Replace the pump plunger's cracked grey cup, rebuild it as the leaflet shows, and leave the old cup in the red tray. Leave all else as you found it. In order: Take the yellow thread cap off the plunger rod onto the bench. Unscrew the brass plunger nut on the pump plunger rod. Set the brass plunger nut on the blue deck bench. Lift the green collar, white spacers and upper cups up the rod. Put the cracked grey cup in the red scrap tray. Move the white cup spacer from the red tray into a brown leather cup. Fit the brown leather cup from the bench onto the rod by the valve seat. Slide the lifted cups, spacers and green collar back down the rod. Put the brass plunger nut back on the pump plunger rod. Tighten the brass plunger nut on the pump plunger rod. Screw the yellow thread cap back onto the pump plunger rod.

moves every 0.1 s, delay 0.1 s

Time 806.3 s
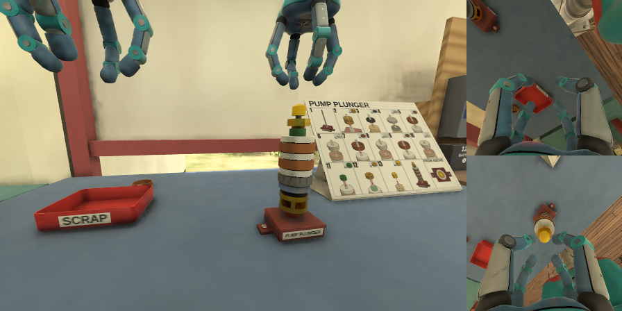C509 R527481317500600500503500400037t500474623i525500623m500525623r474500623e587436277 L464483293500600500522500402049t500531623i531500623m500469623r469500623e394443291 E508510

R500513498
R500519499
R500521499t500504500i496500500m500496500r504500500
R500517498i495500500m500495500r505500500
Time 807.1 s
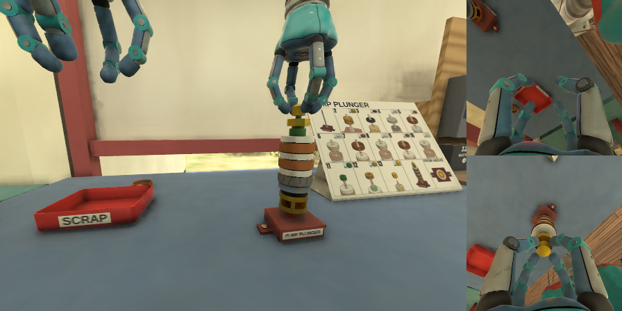C509 R527492317500600500504500400025t500481623i519500623m500519623r481500623e589440279 L464483293500600500522500402049t500531623i531500623m500469623r469500623e394443291 E508510

Rt500504500i495500500m500495500r505500500
Rt500504500i495500500m500495500r505500500
Ri495500500m500495500r501500500
Rt500505498i492500496m500493496r508500496
Rt500514492i480500487m500480487r521500487
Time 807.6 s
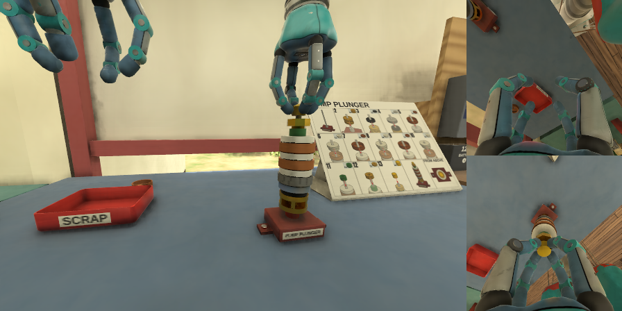C509 R527492317500600500504500400017t500484624i515500624m500515624r484500624e589440279 L464483293500600500522500402049t500531623i531500623m500469623r469500623e394443291 E508510

R500499499t500522486i470500477m500470477r531500477
Rt500523484i468500475m500469476r533500475
Rt500522485i469500477r532500476
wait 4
R500496498
hold
hold
hold
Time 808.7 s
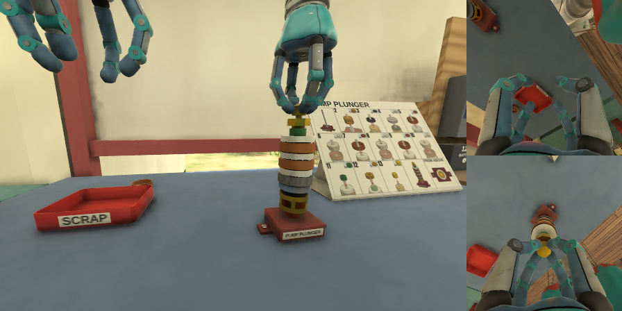C510 R527492317500600499504499400014t500486622i514500622m500514622r486500622e589440279 L464483293500600500522500402049t500531623i531500623m500469623r469500623e394443290 E508510

R500495498
R500494498
R500493499
R500496499
R500495499
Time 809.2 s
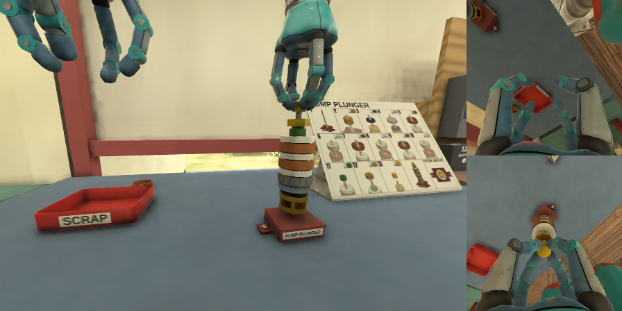C509 R527490317500600500504500400014t500486622i514500622m500514622r486500622e589440279 L464483293500600500522500402049t500531623i531500623m500469623r469500623e394443291 E508510

R500488499
R501482499
R507481499
R516485499
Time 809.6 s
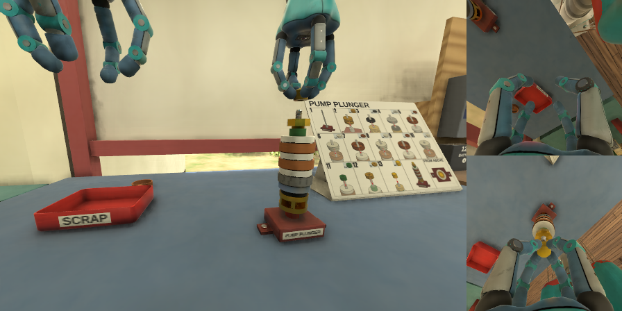C509 R528484317500600500504500400014t500486622i514500622m500514622r486500622e589438277 L464483293500600500522500402049t500531623i531500623m500469623r469500623e394443291 E508510

R531493499t500521486m500470477r531500477e524496489
R544501499
R552506499
R554510500500497500500 L502499499
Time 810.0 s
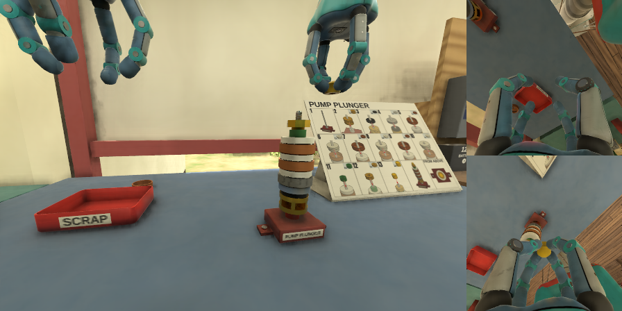C509 R546485317500600500504500400014t500486622i514500622m500514622r486500622e602438272 L464483293500600500522500402049t500531623i531500623m500469623r469500623e394443291 E508510

R552517500500491500500 L508498502500504500500t500496499i494500499m500506499r506500499
R547526499500485500500 L518498506500508500500t500499500i500500501m500500501r500500501
R538536500500479500500i470500478m500470478r530500478 L532499511500514500500
R530543500500474499500 L543499514500519500500i502500501m500498501r498500501
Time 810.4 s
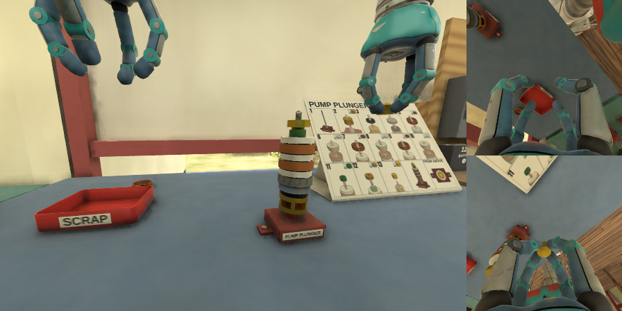C509 R566496317500600500525500403014t500486622i514500622m500514622r486500622e617446266 L472483296500600499510499401046t500530623i530500623m500470623r470500623e402444295 E508510

R522546500500472499500 L550499517501522500500i501500500m500499500r499500500
R516545500501472500500e513521497 L552499518501524500500t500501500e553502515
R512544500501472500500e510520498 L553499517501524500500
R511544499500472500500e508522500 L553499517501524500500
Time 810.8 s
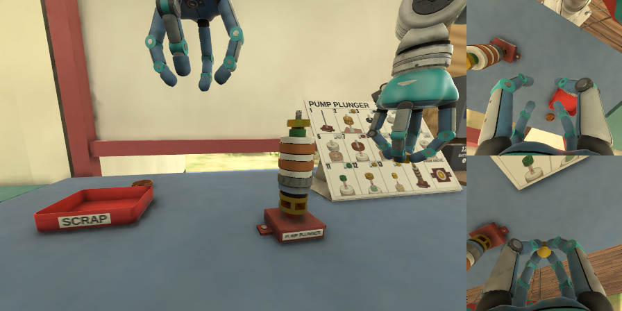C509 R574519317500600500566500425014t500486622i514500622m500514622r486500622e623456265 L497483305500600500472500404048t500531623i531500623m500469623r469500623e425445302 E508510

R511543499500473500500e507522500 L553499518500524500500
R511539499500475500500e506521500 L552499518500524500500
R508529499500481500500e503515501 L550499517501523499500
R505518500501487500500 L546499515501521499500
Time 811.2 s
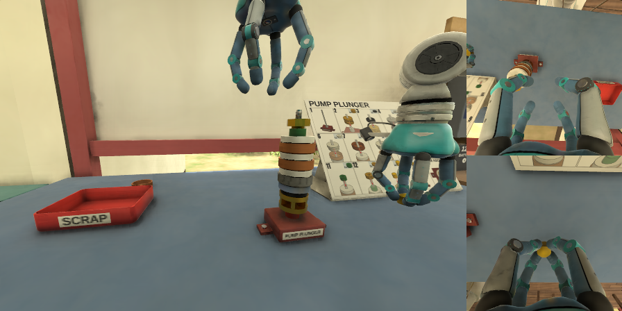C509 R578533317500600499586500448014t500486622i514500622m500514622r486500622e625464265 L517483313500600499444499417048t500531623i531500623m500469623r469500623e448447302 E508510

R502508499 L534499512501516500500
L522499508501510500500
R500498499500500500500 L510498503
hold
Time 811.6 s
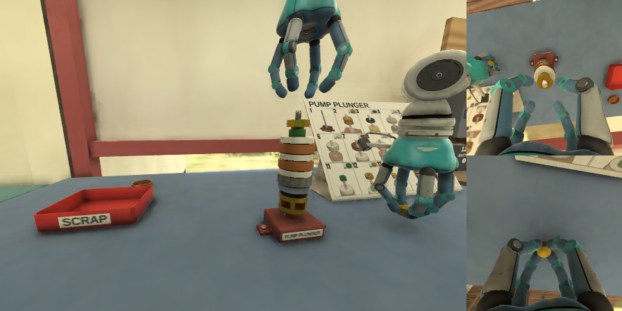C509 R578536317500600500588500453014t500486622i514500622m500514622r486500622e626465265 L527483317499600499431499428048t500531623i531500623m500469623r469500623e461448298 E508510

hold
hold
L500499499500501500500
R499499499
hold
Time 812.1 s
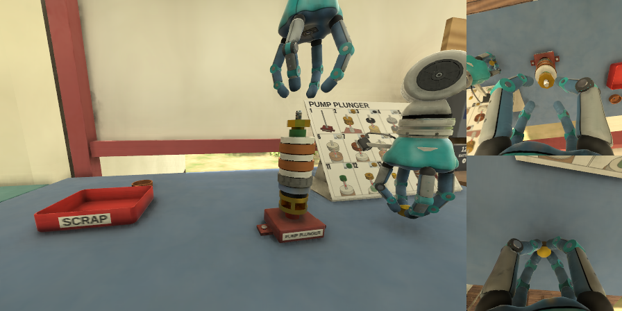C509 R579536317500600500588500453014t500486622i514500622m500514622r486500622e626466265 L527483317500600500430499428048t500531623i531500623m500469623r469500623e461448298 E508510

L499498499
R500499500
hold
hold
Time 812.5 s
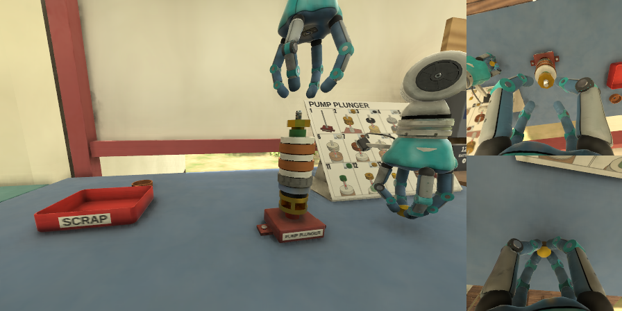C509 R578536318500600500588500453014t500486622i514500622m500514622r486500622e626466265 L527483317500600500430499428048t500531623i531500623m500469623r469500623e461448298 E508510

R500506499 L500506499500504500500i498500500m500502500r502500500
R500513499m499471479r530500479 L499514499500508500500t500496499i493500498m500507498r507500498
R500513499 L498522500500512500500t500499500i499500500m500501500r501500500
R500508500t500516491i477500485m499477486r523500486 L498524500500514500500t500497500i496500500m500504500r504500500
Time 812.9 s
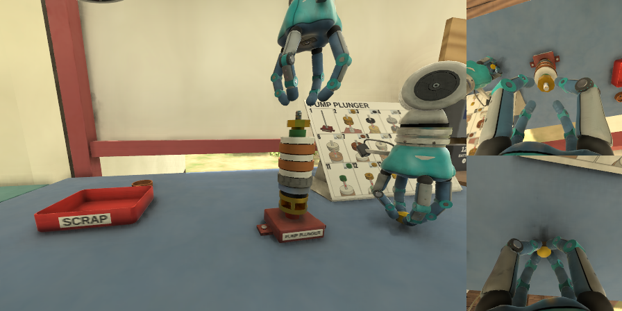C509 R578540317500600500588500453014t500486622i514500622m500514622r486500622e626468265 L527489317500600500423499436043t500529623i527500623m500473623r473500623e459451300 E508510

R499503499t500506497i491500496m500492496r509500496 L499519499500511500500t500496501i496500501m500504501r504500501
R499500499500499500500t500499500i501500500m500501500r499500500 L499511499500507500500
R500499499t500498500i502500500m500502500r498500500 L499505499t500495500i495500500m500505500r505500500
R500499499500500500500t500497500i503500500m500503500r497500500 Lt500494500i494500500m500506500r506500500
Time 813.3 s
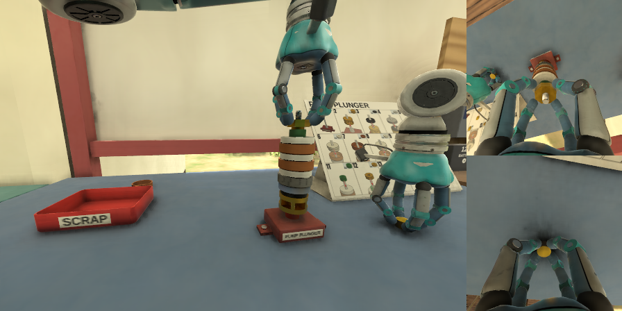C509 R578542317500600500589500454019t500484623i516500623m500516623r484500623e626469266 L526495317500600500416499446035t500525623i523500623m500477623r476500624e458455302 E508510

Rt500496500i503500500m500503500r497500500 Lt500494500i494500500m500506500r501500500
R500497499i504500500m500504500r496500500 Lt500499500i494500500m500501500
R500493499t500490500i511500500m500511500r490500500 Lt500495497i493500496m500508496r510500496
R500488499t500497500i505500500m500505500r496500500 L500499499500496500500t500487493i482500490m500520490r522500490
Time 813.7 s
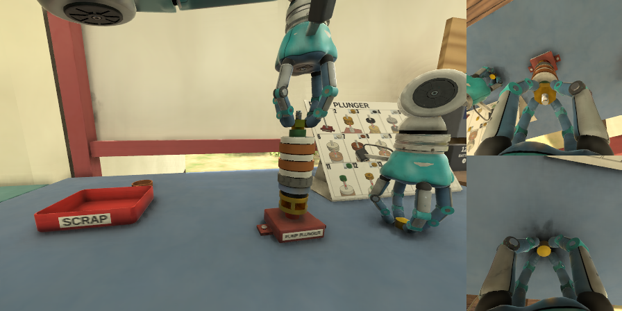C509 R578541317500600500589500454029t500478623i521500623m500521623r479500623e626468265 L526495317500600500416499446030t500522624i520500624m500479624r477500624e458455302 E508510

R499480499501499501500t500490500i511500500m500511500r489500500 L500499499500477500500t500483491i477500486m500525486r527500486
R498472497501498502500t500485500i516500500m500516500r484500500 L500498498501456499500t500484492m500523487r525500487
R495467494504494506500t500477500i523500500m500524500r476500500 L500498498501445499500i478500488
R491468490506490509500t500477500i525500500m500525500r475500500 L500497498500444500500t500483492i477500487m500524487r526500486
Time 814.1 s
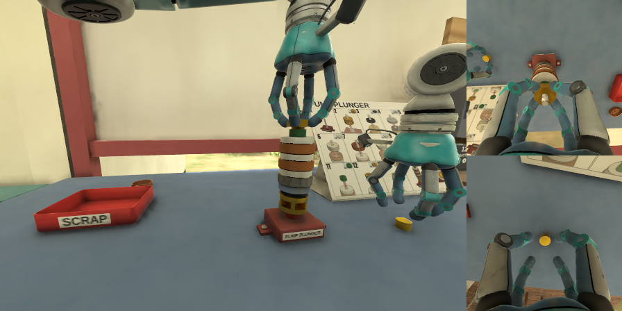C510 R577530316496600502590505458062t500461623i537500623m500537623r463500623e628464262 L526496317500600500456500410027t500521622i519500623m500480623r478500623e458454301 E508510

R491474488508488511500t500484500 L500497498500444500500t500481491i474500485m500527484r529500484
R490481489508488511500 L500498498501444499500t500480489i472500482m500530481r531500481
R490486489509488511500 L500498498501443499500t500479488i470500481m500531480r532500480
R489488488509488511500i501500500 L500497498500443499500
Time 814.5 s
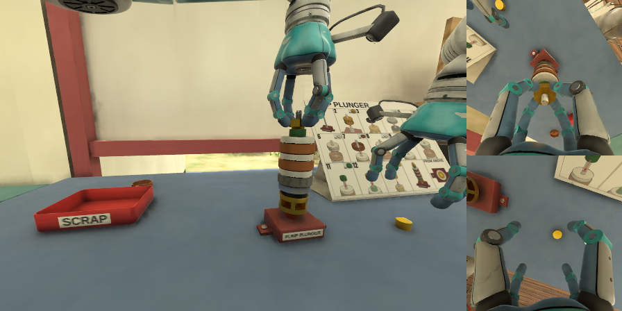C510 R572521312476596514594526479095t500446623i554500623m500554623r446500623e634462253 L526496317500600500547500412027t500520622i519500623m500480623r479500623e457451301 E508510

R490488488510488511500 L500497498500443500500
R490488489511488511500 L500497497500444500500e500490496
R490488488511489510500 L500497497501444499500
R489487488511489509500 L500497497501443499500
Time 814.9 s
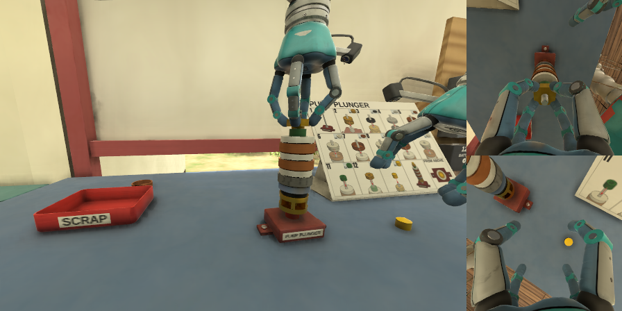C510 R568517308461589522591541497096t500445623i555500623m500555623r445500623e639463244 L526495317500600500594500466027t500520622i519500623m500480623r479500623e457448300 E508510

R489487488512489509500 L501497497501443500500
R490488489513489510500 L501497497500444500500
R491489489513490509500 L501497497501444499500
R490488489513491509500 L501497498501444499500
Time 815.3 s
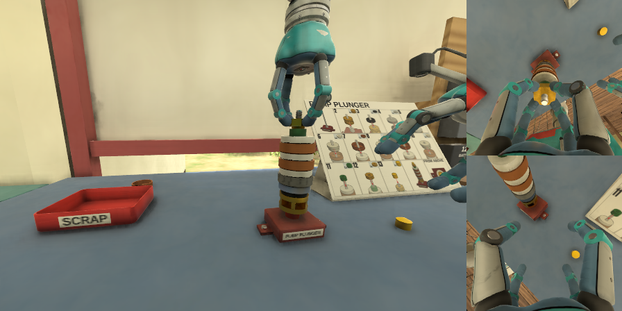C510 R563512304445578530584551520096t500445623i555500623m500555623r445500623e642463236 L526495317500600500588500547027t500520622i519500623m500480623r479500623e457445298 E508510

R490489489513492508500 L501497498501444499500
R492490490512493507500 L501497498500444499500e503487493
R494492492509494505500 L501497498500444499500
R496494495506496503500 L502497498501443500500
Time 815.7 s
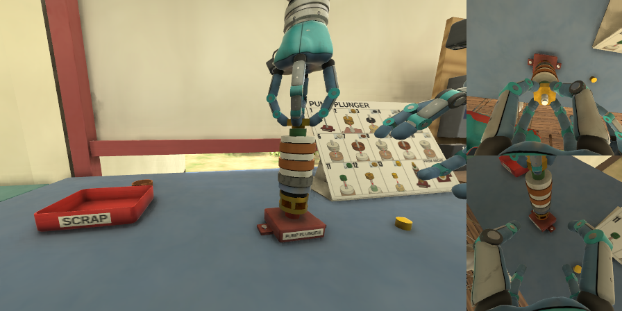C509 R559508300434567536575554538096t500445623i555500623m500555623r445500623e644463229 L526495317500600500524500597027t500520622i519500623m500480623r479500623e458440296 E508510

R498497497503498502500 L502497499501444500500
L501497499501444499500
R500499499 L501497499501444499500
L501497500501443499500
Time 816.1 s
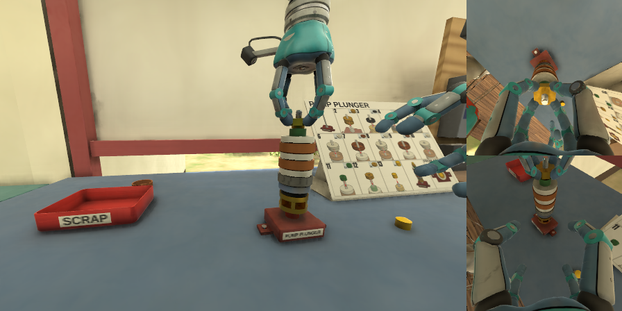C509 R558507300433564536574554541096t500445623i555500623m500555623r445500623e644463228 L526495317500600500436500577027t500520622i519500623m500480623r479500623e459436293 E508510

L501497500501443500500
L501497500500447500500t500484492i476500487m499525487r525500487
L501497500500466499500t500494498i491500497m500509497r509500497
Lt500501500i501500500m500499500r499500500
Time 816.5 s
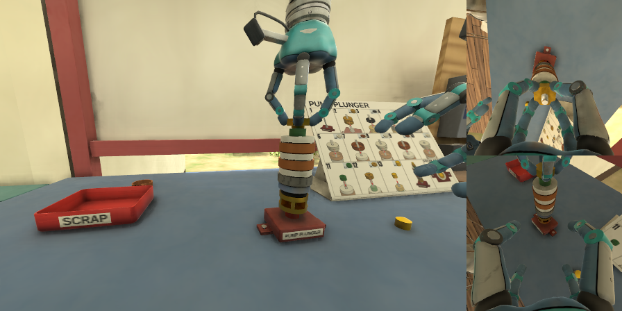C509 R559507300433564536574554541096t500445623i555500623m500555623r445500623e644464229 L526495317500600499403500526029t500521623i520500623m500479623r478500623e461433290 E508510

L500497500501498500500t500502500i502500500m500498500r498500500
Lt500503499i503500499m500497499r497500499
Lt500503499i503500499m500496499r496500499
Lt500504500i506500500m500495500r496500500
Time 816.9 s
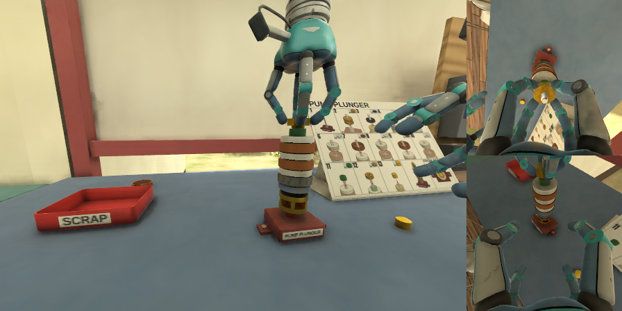C509 R559507300433564536574554541096t500445623i555500623m500555623r445500623e644463228 L526495317500600500403500525035t500525622i523500623m500477623r475500623e461432290 E508510

L500499499500504500500i505500500
L500499499500522500500i503500500
L500499499499541501500
L499499499499550501500
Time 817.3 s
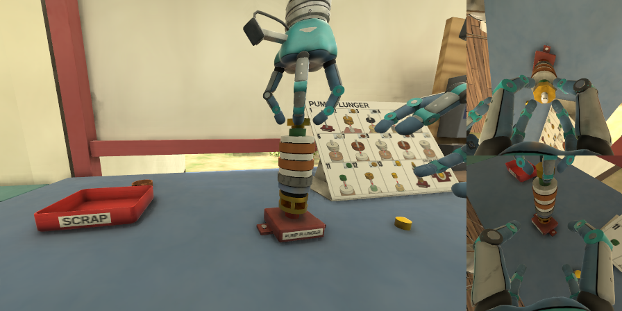C509 R559507300433564536574554541096t500445623i555500623m500555623r445500623e644463228 L527495317499600500421500562041t500527623i528500623m500473623r473500623e460434292 E508510

L500499499500552500500
L500499499500552500500
L500499498500552501500
L500499498500552501500
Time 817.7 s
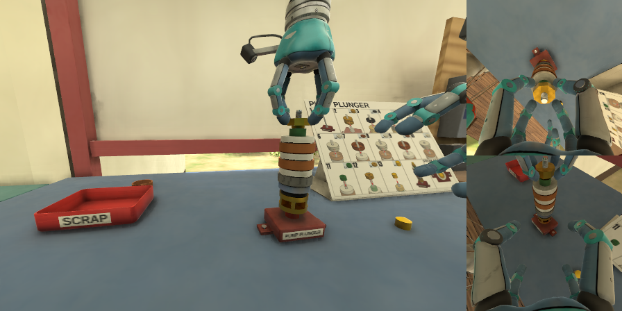C509 R559507300433564536574554541096t500445623i555500623m500555623r445500623e644463228 L526495317500600500477500597041t500527623i528500623m500473623r473500623e459438295 E508510

L500499498499553500500
L500499499499553500500
L500499499500552500500
L500499499500552500500
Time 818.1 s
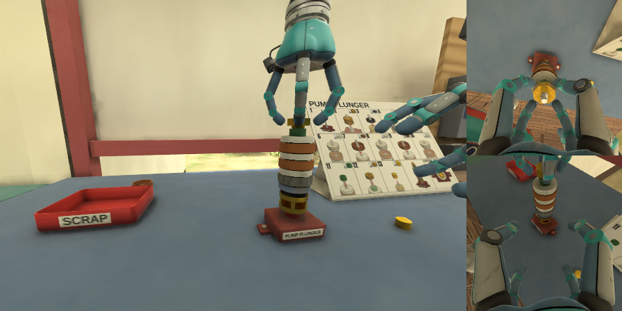C509 R559507300433564536574554541096t500445623i555500623m500555623r445500623e644463228 L527495317500600500553500585041t500527623i528500623m500473623r473500623e458442297 E508510

L500499499500552501500
L500499499500552501500
L500499498500553500500
L500499499500553500500
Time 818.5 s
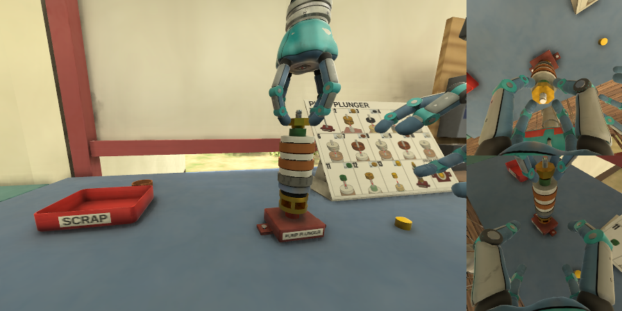C509 R559507300433564536574554541096t500445623i555500623m500555623r445500623e644463228 L527495317500600500597500524041t500527623i528500623m500473623r473500623e457446299 E508510

L499498499500552500500
L500499499499552501500
L500499499500552501500e501504501
Re499496500 L500499499500553500500
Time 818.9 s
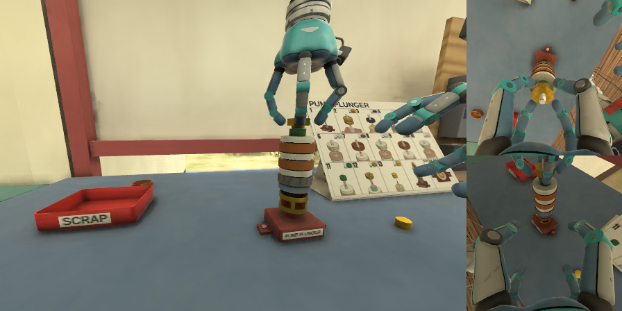C509 R559507300433564536574554541096t500445623i555500623m500555623r445500623e644463228 L526495317500600500586500449041t500527623i528500623m500473623r473500623e457449300 E508510

L500498499499553500500
L500499499499552500500
L500499499500552500500
L500499499500553500500
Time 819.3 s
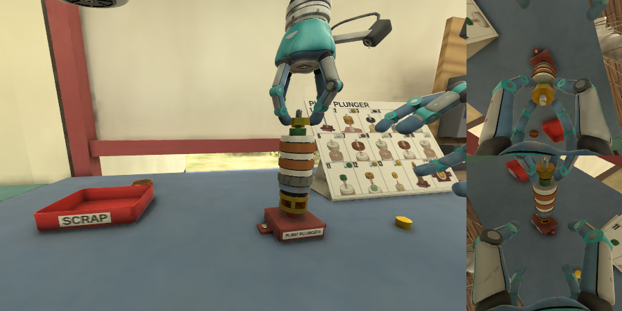C509 R559507300433564536574554541096t500445623i555500623m500555623r445500623e644462228 L526495317500600500525500403041t500527623i528500623m500473623r473500623e457451301 E508510

L500499499500552500500
L500499499500552501500
L500499499500552501500t500497500i496500500m500504500r504500500
L500499499500553500500t500496500m500505500r505500500
